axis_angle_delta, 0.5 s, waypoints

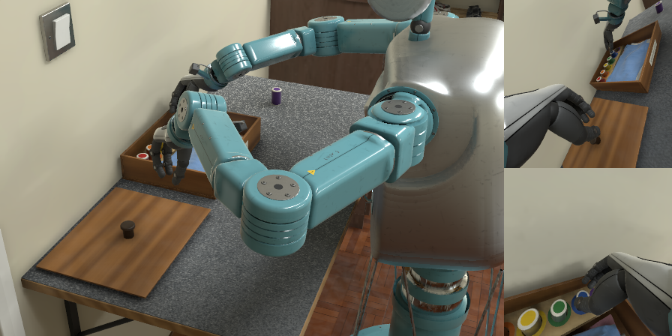R 689 -103 78, 35 36 -86, 71 -71 0, 29, tips 15 25 125, 21 68 125, 4 69 126. L 513 264 153, 10 0 -99, -85 51 -9, 18, tips 15 -31 124, 21 -64 125, 4 -64 125. Base. Camera -25 1221 845, 31 -79 -53, -93 -37 1

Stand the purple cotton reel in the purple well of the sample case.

right position: -0.2 -0.3 0.8; rotation: -0.62 -0.03 0.78 1.2; gripper: 3.4; thumb: 0.0 -0.4 0.0; index: 0.0 0.5 0.0; middle: 0.0 0.5 0.0
left gripper: 1.9; thumb: 0.0 0.1 0.0; index: 0.0 0.0 0.0
base: 0.0 0.0 0.0
